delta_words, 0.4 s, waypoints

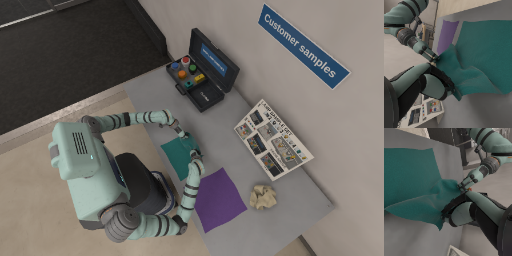R 22 1100 348, 42 87 25, -51 0 86, 0, tips 14 37 103, 18 47 105, 3 44 104. L -58 1099 484, 42 88 25, -51 0 86, 0, tips 13 -35 102, 17 -46 104, 4 -45 104. Base. Camera 1207, -1 90 44, 100 2 0

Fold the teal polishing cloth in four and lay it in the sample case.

R right 1 down 1 away 1t500510496i499490496m500498499 L right 1 away 1 tipaway 0t501491497i500507497m500502499 B500500500
